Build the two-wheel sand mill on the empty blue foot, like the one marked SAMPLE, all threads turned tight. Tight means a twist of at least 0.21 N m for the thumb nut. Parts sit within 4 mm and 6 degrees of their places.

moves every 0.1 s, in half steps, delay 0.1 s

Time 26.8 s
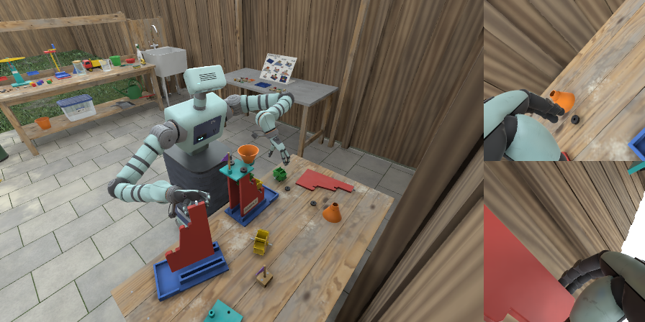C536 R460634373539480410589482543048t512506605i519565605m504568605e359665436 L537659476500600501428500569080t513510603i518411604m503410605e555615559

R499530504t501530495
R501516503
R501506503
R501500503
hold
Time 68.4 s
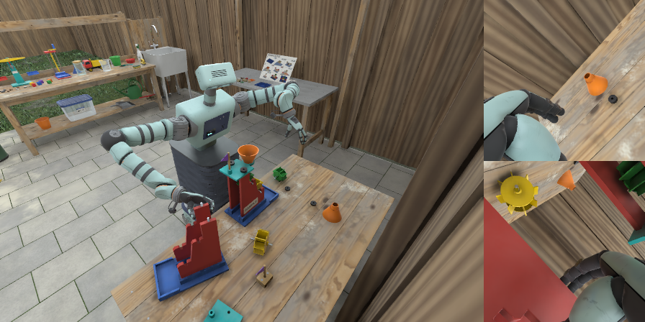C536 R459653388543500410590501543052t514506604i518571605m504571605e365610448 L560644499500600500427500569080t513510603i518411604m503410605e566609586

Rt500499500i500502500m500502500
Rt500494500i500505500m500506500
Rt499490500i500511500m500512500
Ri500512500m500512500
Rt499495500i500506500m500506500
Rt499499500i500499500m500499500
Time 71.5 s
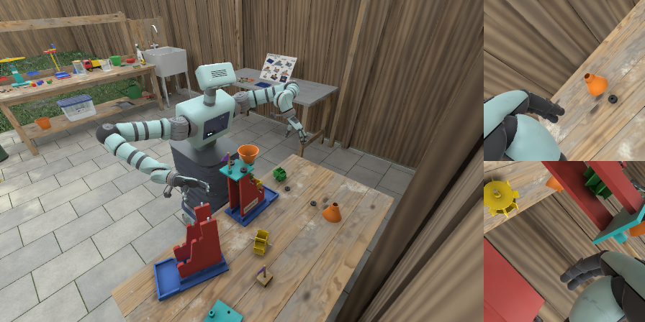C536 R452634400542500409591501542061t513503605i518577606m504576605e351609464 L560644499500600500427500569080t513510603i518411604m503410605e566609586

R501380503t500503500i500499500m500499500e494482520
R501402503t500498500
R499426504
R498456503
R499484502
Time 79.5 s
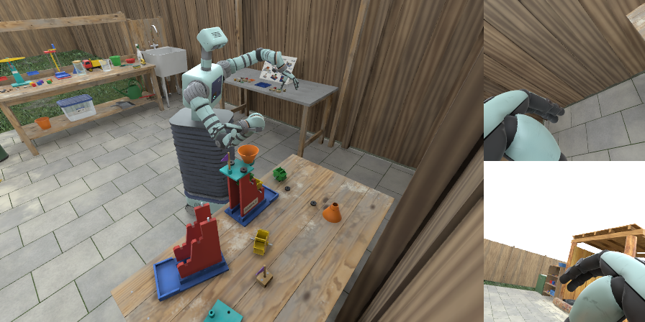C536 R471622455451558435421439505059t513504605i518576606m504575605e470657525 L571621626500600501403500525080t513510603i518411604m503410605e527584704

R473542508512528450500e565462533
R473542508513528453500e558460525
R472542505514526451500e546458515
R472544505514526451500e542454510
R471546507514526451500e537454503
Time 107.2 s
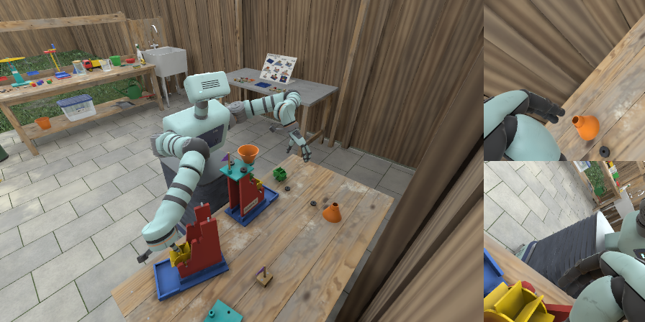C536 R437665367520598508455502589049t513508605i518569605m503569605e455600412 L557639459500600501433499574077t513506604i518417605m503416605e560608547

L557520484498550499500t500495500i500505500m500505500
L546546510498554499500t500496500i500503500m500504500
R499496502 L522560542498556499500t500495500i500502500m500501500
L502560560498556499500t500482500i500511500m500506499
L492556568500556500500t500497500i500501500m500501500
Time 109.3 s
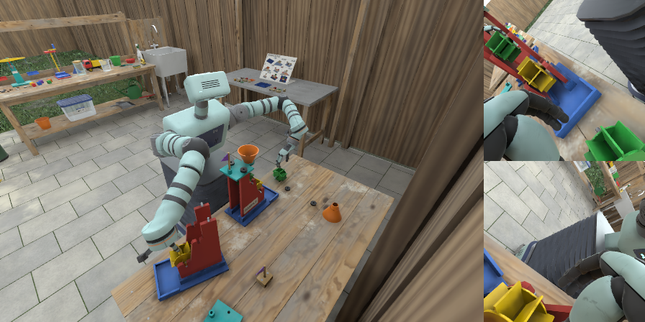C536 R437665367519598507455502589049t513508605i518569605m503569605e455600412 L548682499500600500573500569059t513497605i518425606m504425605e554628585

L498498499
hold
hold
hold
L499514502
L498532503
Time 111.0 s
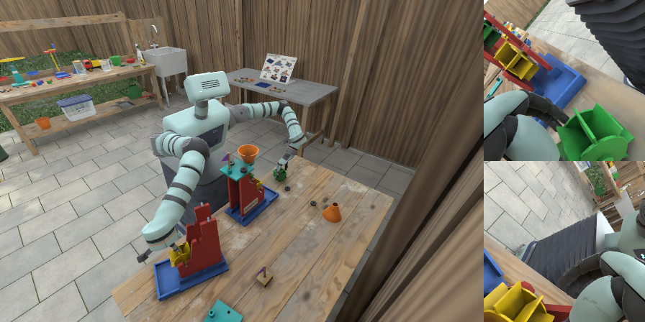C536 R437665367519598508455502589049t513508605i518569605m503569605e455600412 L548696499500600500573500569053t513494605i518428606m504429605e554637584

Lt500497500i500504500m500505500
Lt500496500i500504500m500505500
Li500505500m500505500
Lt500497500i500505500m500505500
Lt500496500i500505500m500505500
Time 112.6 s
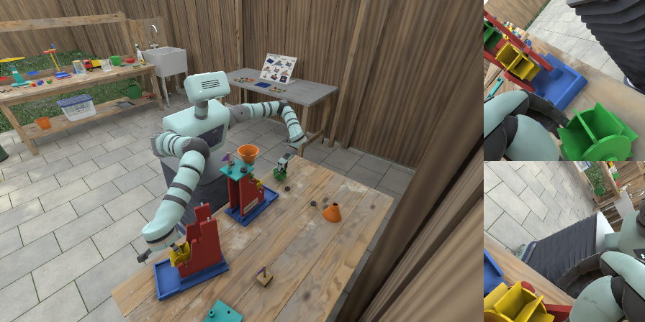C536 R437665367519598508455502589049t513508605i518569605m503569605e455600412 L548694499500600500573500569037t513488604i518437605m503439605e554635584

L496438502e501466498
L499432502e500466500
L497436501
L497460501
hold
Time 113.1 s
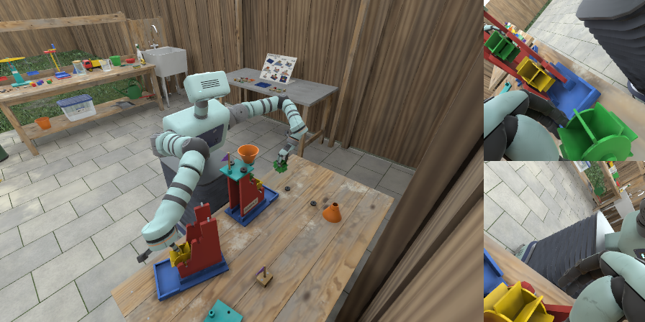C536 R437665367519598508455502589049t513508605i518569605m503569605e455600412 L548679499500600500573500569037t513488604i518437605m503439605e554626585

hold
hold
R495470504 L505468486498492496500
R492442509 L510438471498482492500
R492426526 L514420461496468488500
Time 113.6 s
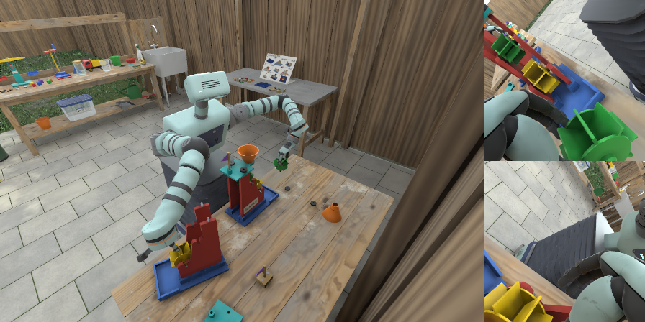C536 R437661367519598507455502589049t513508605i518569605m503569605e454595413 L549675497502600499570499572037t513488604i518437605m503439605e554624584

R494424544 L517410454496456485500
R495436550 L520404450495452482500
R496454541 L518404449494454481500
R499476523 L518406449493454483500
L519404448494452484500
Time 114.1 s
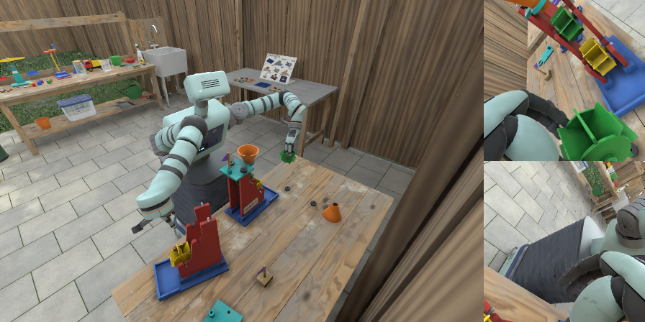C536 R435645377520598507455503589049t513508605i518569605m503569605e455583423 L555650484518598499535494594037t513488604i518437605m503439605e557617576

L518404446495452482500
L516404448494452481500
L518404449494452481500
L520404450495452482500
L520406450495452482500
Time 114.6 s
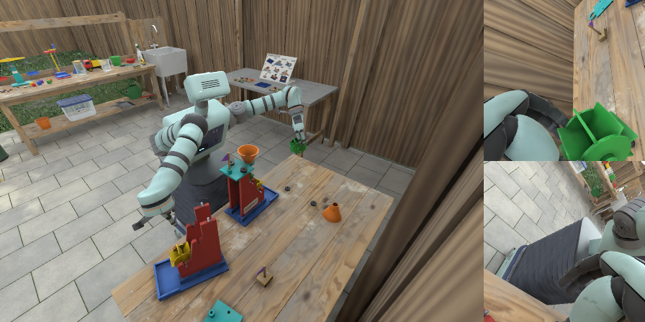C536 R436645377519598507455502589049t513508605i518569605m503569605e455583423 L562624470532594506489497599037t513488604i518437605m503439605e559606555

L518408449495454482500t500483497m501505499
L515420457497468486500
L512438469498484492500
L506468485
L502490497
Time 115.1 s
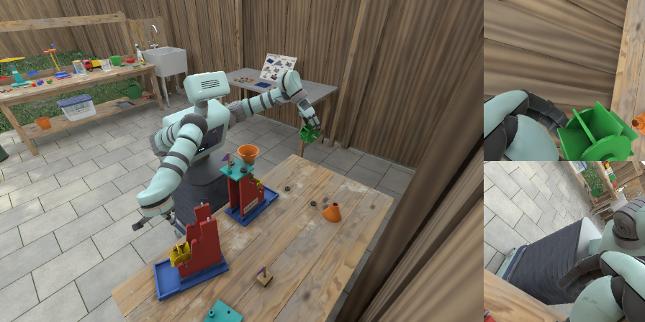C536 R435645377519598507455502589049t513508605i518569605m503569605e455583423 L566604458540591514460503592037t512488604i518437605m504439605e555595539

hold
L498498503498500499500
hold
hold
hold
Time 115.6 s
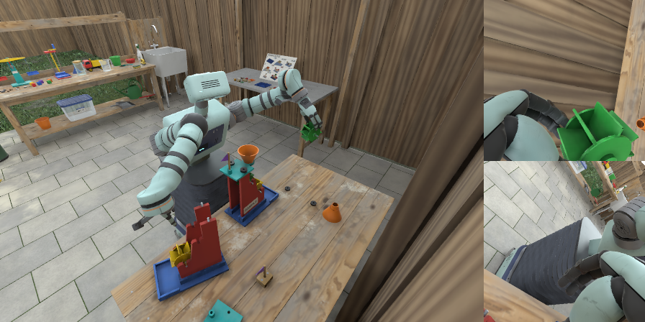C536 R435645377519598507455502589049t513508605i518569605m503569605e455583423 L566604458540590514460504592037t512488604i518437605m504439605e555595539

B499496500
B498489500
B497482500
B496475500
B495467500
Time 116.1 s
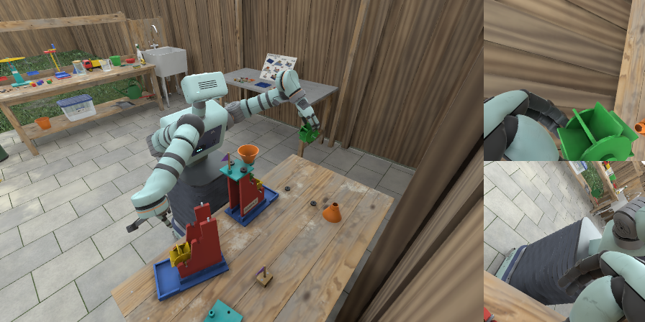C536 R430644373519598507455502589049t513508605i518569605m503569605e448583418 L561604454540591514460504592037t512488604i518437605m504439605e549595534

Lt502483497m500505499 B493460500
B492455500
B492450500
B491444501
B490440501
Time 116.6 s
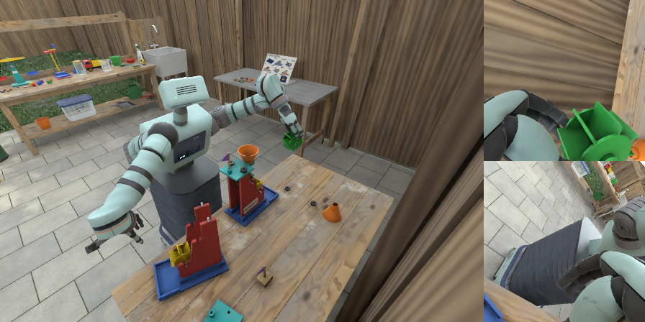C536 R407645355519598507455502589049t513508605i518569605m503569605e428583403 L538604436540591514460504592037t513488604i518437606m503439605e528595518

B489437500
B489434500
B489432500
B488431500
B488431500
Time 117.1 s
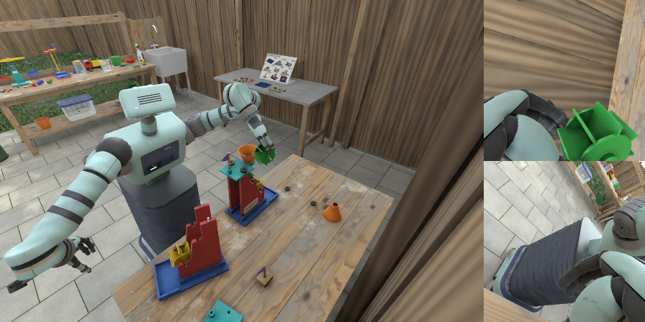C536 R376645332519598508455502589049t513508605i518569605m503569605e398583380 L507604413540591514460504592037t513488604i518437606m503439605e498595496

B489431500
B489433500
B489435501
B490438501
B490442500
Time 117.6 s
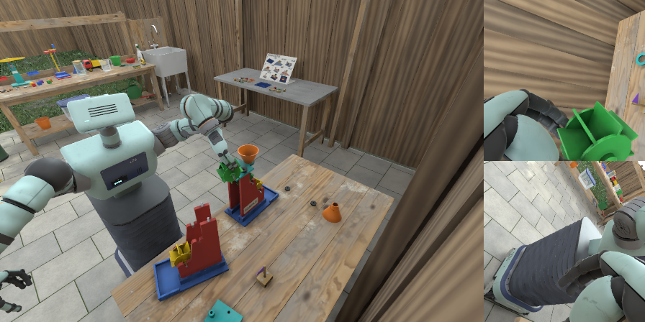C536 R350645311520598508455502589049t513508605i518569605m503569605e369583357 L480604393540590514460504591037t513488604i518437606m503439605e469595474

B491447500
R499496504500500500500 B492452500
B493458500
B494464500
B495470500
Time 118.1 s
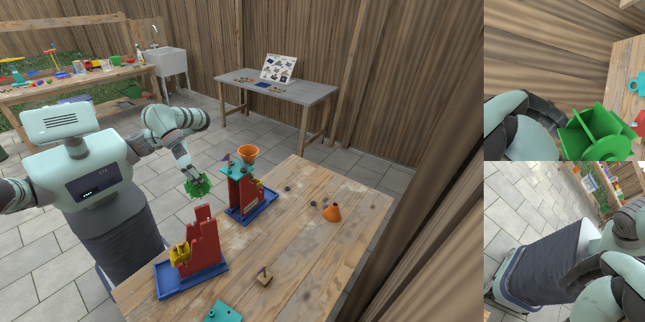C536 R328645295520598508455502589049t513508605i518569605m503569605e348583342 L458604376540590514460504591037t513488604i518437606m503439605e448595458

B496477500
B497485500
B499493500
hold
hold
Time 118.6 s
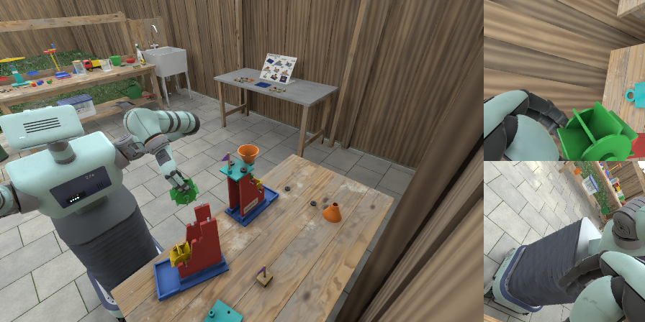C536 R323645291520598508455502589049t513508605i518569605m503569605e342583337 L454604373540590514460504591037t513488604i518437606m503439605e443595454

R501496503
hold
hold
hold
hold
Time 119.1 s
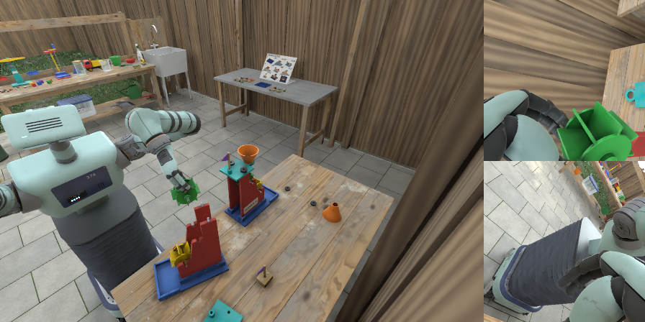C536 R323645291520598508455502589049t513508605i518569605m503569605e342583337 L454604373540590514460504591037t513488604i518437606m503439605e443595453

L499502502
L487522498
L476548493
L469570488
L467586487
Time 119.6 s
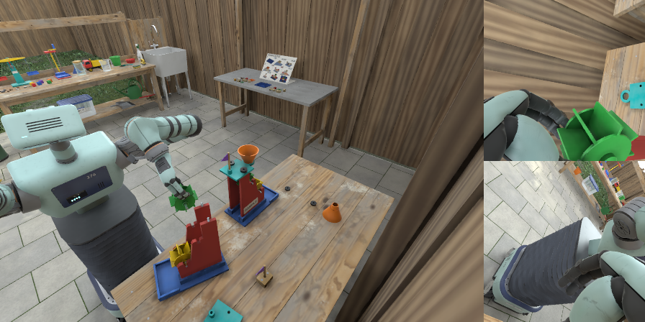C536 R324645292519598508455502589049t513508605i518569605m503569605e342583337 L450614371540590514460504591037t513488604i518437606m503439605e444599453

L472594491
L483596496
L504594505
L521586515502500501500
L532564520
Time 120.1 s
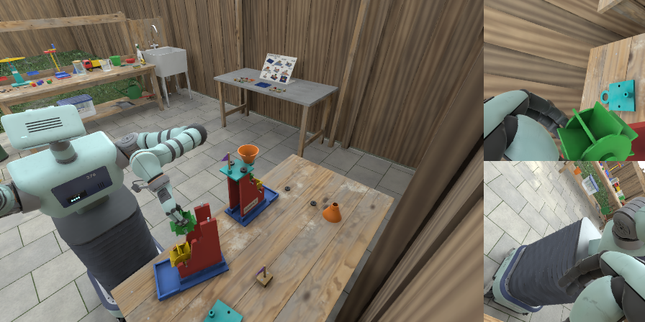C536 R324645291520598508455502589049t513508605i518569605m503569605e342583337 L449641371540590514460503592037t513488604i518436606m503439605e448611455

L534538521
L521516515
hold
hold
hold
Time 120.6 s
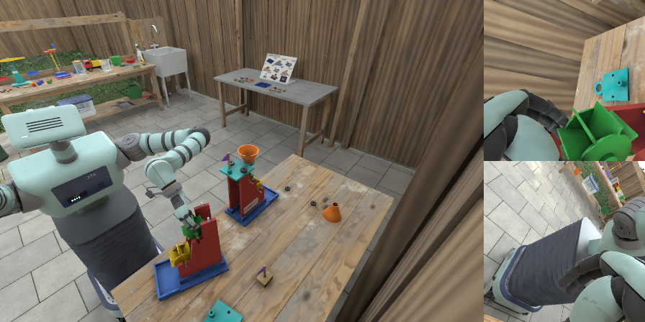C536 R324645292520598508455502589049t513508605i518569605m503569605e342583337 L454646373540590515460503592037t513488604i518437606m503439605e449614459

L499506502497500501500
L498514503
L497514505498498499500
L498510503
L498508503
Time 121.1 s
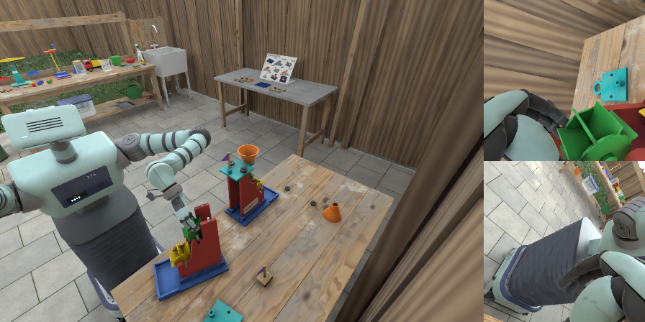C536 R324645292519598508455502589049t513508605i518569605m503569605e342583337 L454650374540591514459504591037t513488604i518437606m503439605e449616460

L496506502
L498504499
L499502497
L500502500
L498502503
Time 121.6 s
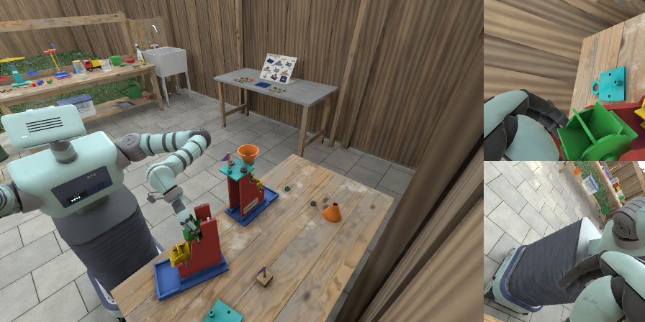C536 R324645292519598508455502589049t513508605i518569605m503569605e342583337 L454652373540591514459504591037t513488604i518437606m503439605e449617460

L498502503
hold
hold
hold
L497504501
L497508501t501488498i499510498m501504499
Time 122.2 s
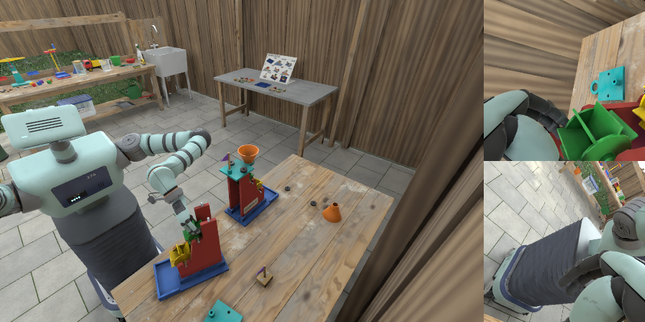C536 R324645292519598508455502589049t513508605i518569605m503569605e342583337 L454653374540591514459504591037t513488604i518437606m503439605e450618460

L498504503t500496500i500503500m500501500
Lt500501500i500499500m500499500
Lt500501500i500499500m500498500
L497496501t500502500i500498500m500497500
Lt500502500i500498500m500497500
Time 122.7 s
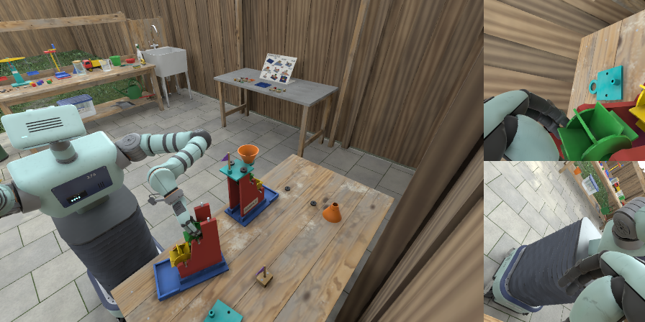C536 R324645292519598508455502589049t513508605i518569605m503569605e342583337 L454654374540591514459504591041t513490604i518435606m503437605e450619460

Lt500504500i500496500m500496500
Lt500503500
Lt500501500m500497500
hold
Lt500499500
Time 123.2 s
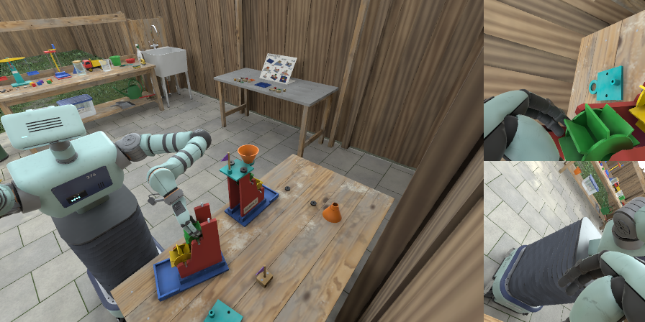C536 R324645292519598508455502589049t513508605i518569605m503569605e342583337 L454654374540591514459504591048t513493604i518431606m503433605e450619460

hold
hold
L497492501
L494486501
L490478500i500499500m500498500
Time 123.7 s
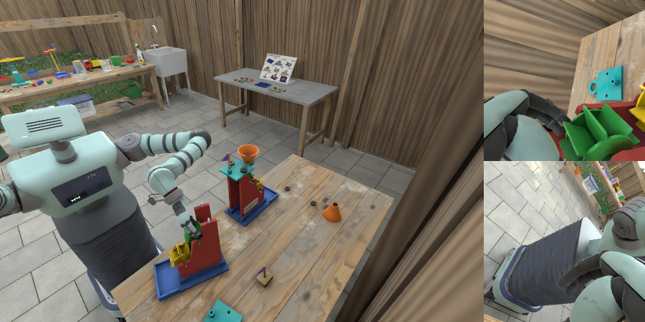C536 R324645292519598508455502589049t513508605i518569605m503569605e342583337 L454654373540591514459504591048t513492604i518431606m503432605e450618460

L487472498
L482464495t500499500
L482458495
L482458495
L483466496
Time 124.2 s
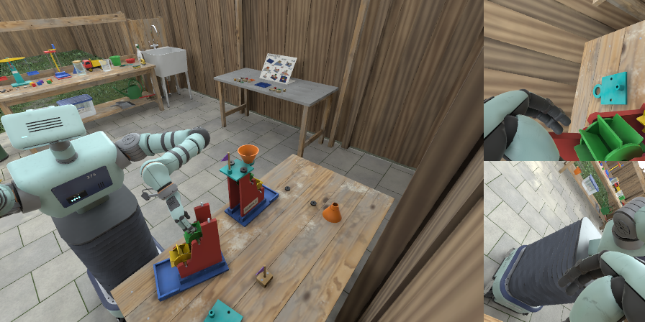C536 R324645292519598508455502589049t513508605i518569605m503569605e342583337 L450644372540591514459504591048t513491604i518430606m503431605e449613457

L490480500
L496490502
L499496502
hold
hold
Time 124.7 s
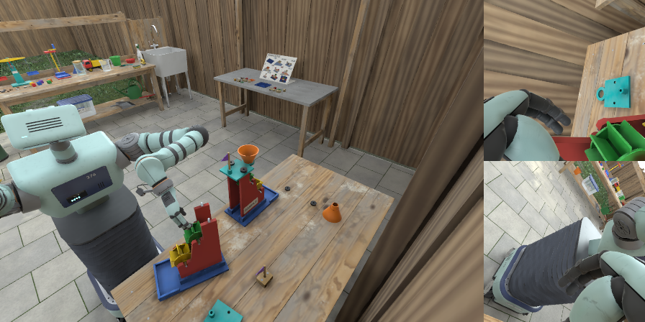C536 R324645292519598508455502589049t513508605i518569605m503569605e342583337 L449642372540591514459504591048t513491604i518430606m503431605e448611456

Rt500499500i500503500m500502500
Rt500493501i501510501m501507501
Rt500486500i501515500m502513501
Rt500484498i502514499m502517500
Rt500488498i501509498m502514499
Ri501506499m501508499
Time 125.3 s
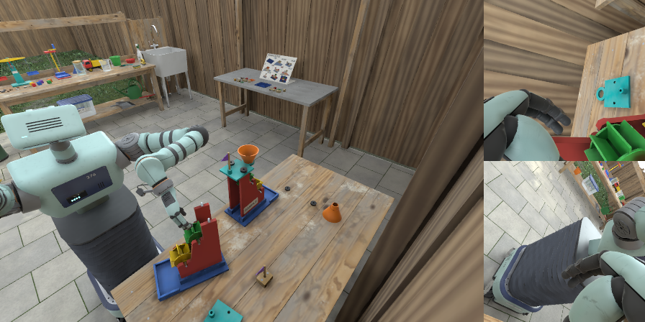C536 R324645292519598508455502589081t513493604i520586605m505586606e342583337 L449642372540591514459504591048t513491604i518430606m503431605e448611456

hold
hold
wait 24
L498492503
L501470513498500503500
L505448528497500508500
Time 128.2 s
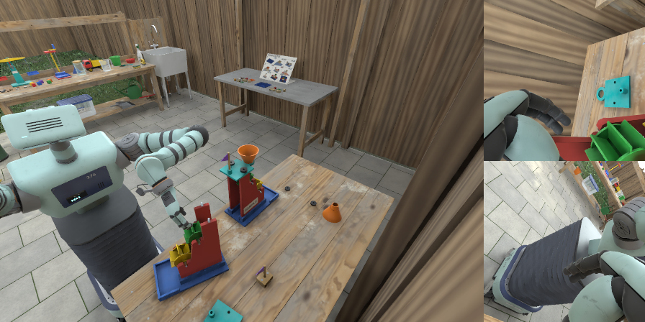C536 R324645291519598508455502589081t513490603i520589604m506589605e342583337 L449638373538591513459504591048t513491604i518430606m503431605e448610458

L522438552495496514500
L542438573492494519500
L550440583491496520500
L551444581492496519500
L541452567495496514500
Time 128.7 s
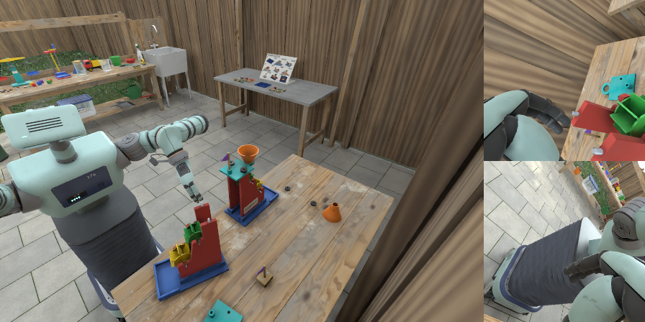C536 R324645292519598508455502589081t513490603i520589604m506589605e342583337 L460623393522597507455504589048t513491604i518430606m503431605e445606478

L528464548
L515480525
L503492507500500500500
hold
hold
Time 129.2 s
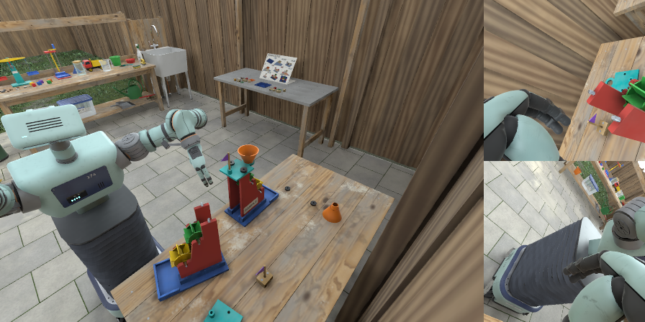C536 R324645292519598508455502589081t513490603i520589604m506589605e342583337 L463620397520598507455503589048t513491604i518430606m503431605e444605484

hold
B502504500
B507511500
B514521500
B520530500
B525538500
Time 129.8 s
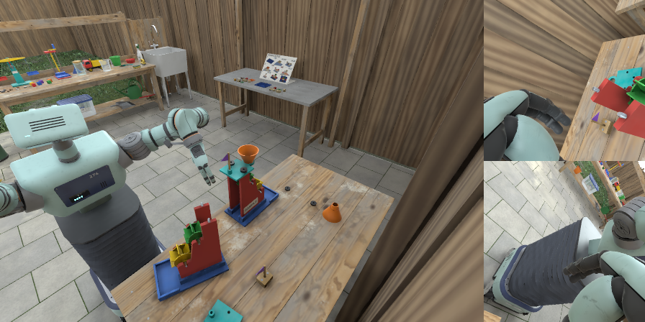C536 R330645293520598508455502589081t513490603i520589604m506589605e352583340 L469619399521598507455503589048t513491604i518430606m503431605e454605486

B529544500
B532549500
B534553500
B535554500
B536554500
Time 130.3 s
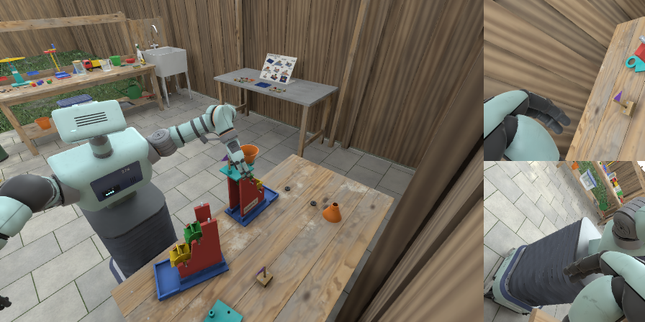C536 R365645302520598508455502589081t513490603i520589604m506589605e384583347 L505620407520598507454503589048t513491604i518430606m503431605e485605494

B535553500
B532549500
B528544500
B524537500
B519529500
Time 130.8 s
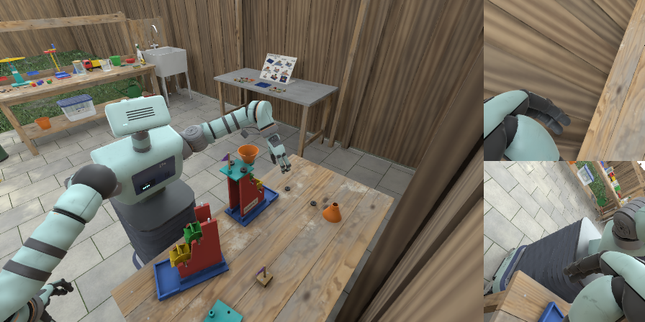C536 R395644310519598508455502589081t513490603i520589604m506589605e413583355 L535620415520598507454503589048t513491604i518430606m503431605e515605501

B514521500
B508512500
hold
hold
hold
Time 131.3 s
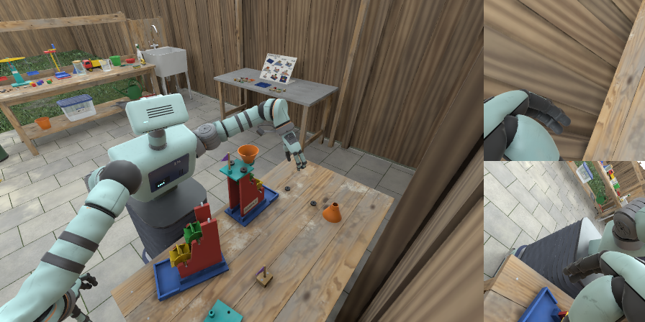C536 R402645311519598508455502589081t513490603i520589604m506589605e420583356 L541620417520598507455503589048t513491604i518430606m503431605e522605503

hold
hold
hold
hold
hold
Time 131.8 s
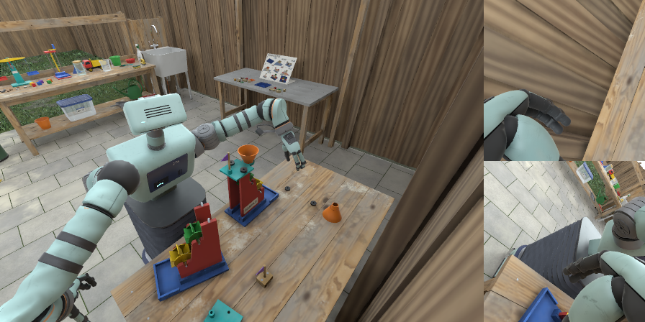C536 R402645311519598508455502589081t513490603i520589604m506589605e420583356 L542620416520598507454503589048t513491604i518430606m503431605e522605503

hold
hold
hold
hold
hold
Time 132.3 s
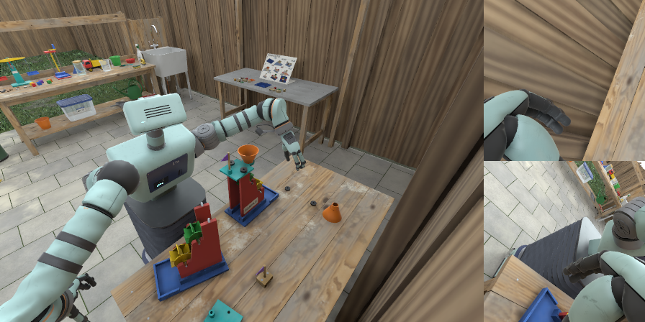C536 R402645311519598508455502589081t513490603i520589604m506589605e420583356 L541620416520598507454503589048t513491604i518430606m503431605e522605503

hold
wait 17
R493470500t500509501i500491501m500494500
R480450501503500502500t500515501i500486501m500489500
R449482518517500514500t500515501i500486501m500488500
R418526538530500528500t500512500i500488500m500488500
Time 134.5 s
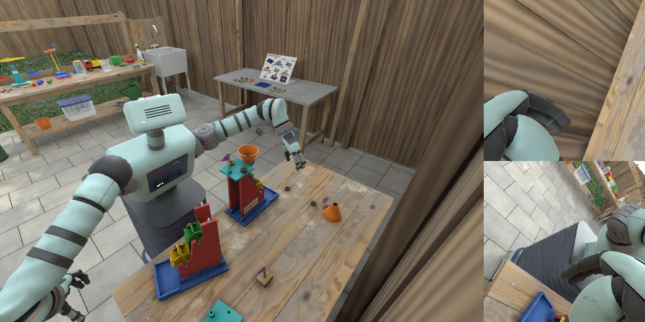C536 R396639313515598513455495589063t513502605i520577605m505580605e416579356 L541620417520598507454503589048t513491604i518430606m503431605e522605503

R404536548538502533500t500512500i500488500m500488500
R401526556541506536500t500506500i500490500m500488500
R402510561543510537500t500505500i500495500m500495500
R406494566544512535500t500503500i500498500m500495500
R415476567542516534500t500504500i500498500m500499500
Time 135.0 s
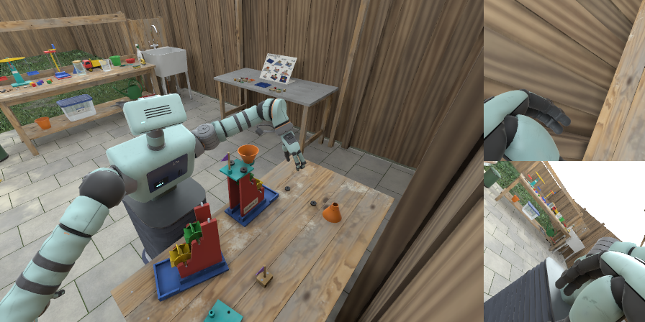C536 R370644329488586549470450581041t513513605i520565605m505567605e413586347 L541620416520598507454503589048t513491604i518430606m503431605e522605503

R425462567541520533500t500501500i500499500m500498500
R437448566539524534500t500503500i500498500m500498500e506540477
R450434565539526534500t499500500i500501500m500499500e528562480
R468422561535530534500t499500500e534580479
R479414558531532536500t500499500i500501500e538602480
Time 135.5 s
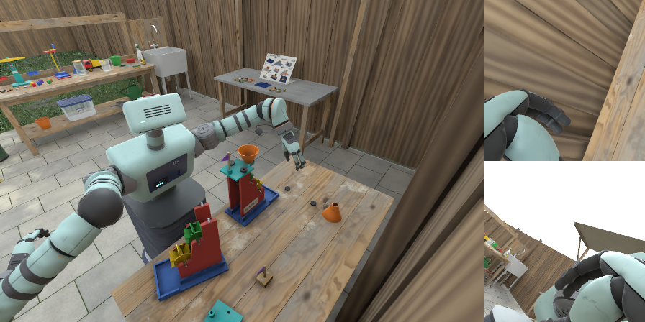C536 R354628347481558579508421560037t512515605i520564605m505564605e415597341 L541619416520598507454503589048t513491604i518430606m503431605e522605503

R495410553528534537500e531632476
R513404548524538536500e512642472
R531404543520538538500e489646470
R546404539519538540500e467636470
R558406535516538540500e446616470
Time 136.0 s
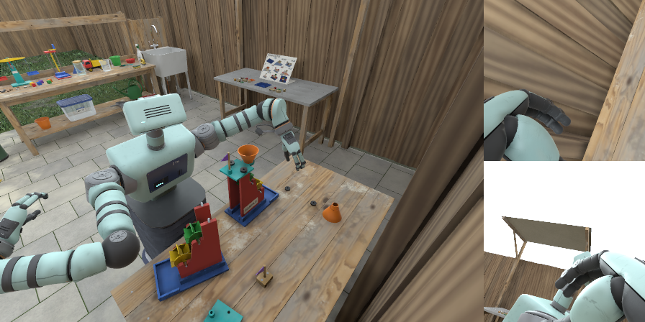C536 R360602359495536593553422533037t513514605i520564605m505564605e414630333 L541620416520598507455503589048t513491604i518430606m503431605e522605503

R569412533513536541500e431588469
R582420530509536543500e441548476
R593426528507536543500
R603434527507534543500
R608446526504534544500
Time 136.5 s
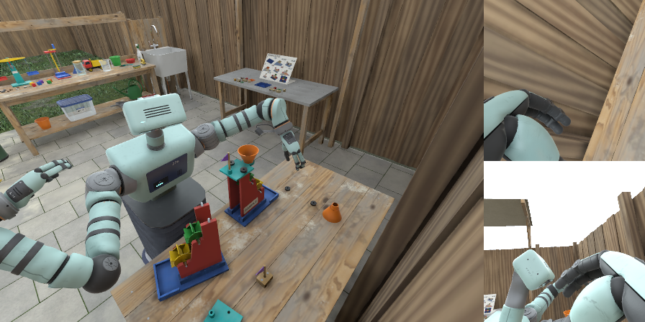C536 R384581366513532594586450506037t513514605i520564605m505564605e401638327 L541620416520598507454503589048t513491604i518430606m503431605e522605503

R612458524504532544500e482480490
R615468523504532544500e492474494
R619480524501530544500e493474495
R621492522501530544500e497474498
R619506521501530544500e504476501
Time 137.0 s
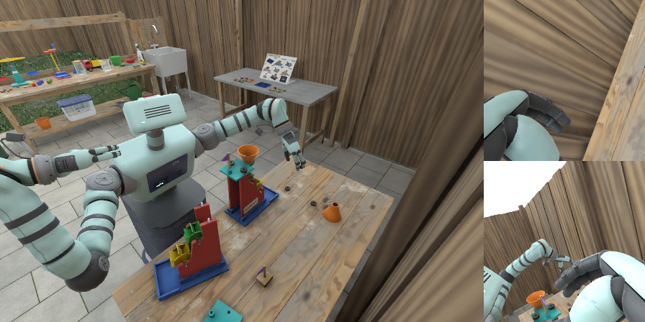C536 R417574372523540589597490479037t513514605i520564605m505564605e398630325 L541620416520598507454503589048t513491604i518430606m503431605e522605503

R618520519499530543500e508476503
R615532516498530542500e511480505
R612542514499530540500e517484507
R607554511499530540500e519488508
R602566507496532541500e519490508
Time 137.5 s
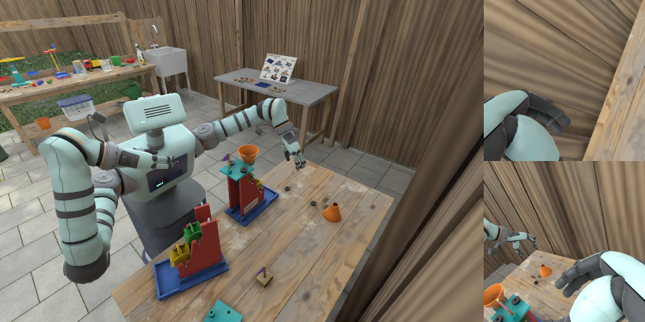C536 R449585375527552581585528455037t513514605i520564605m505564605e401624327 L541620417520598507454503589048t513491604i518430606m503431605e522605503

R593576503496532541500e520494509
R585584500496532538500e517496507
R576592496494532537500e511496505
R567596491492532536500e513496506
R558600487491532535500e508492506
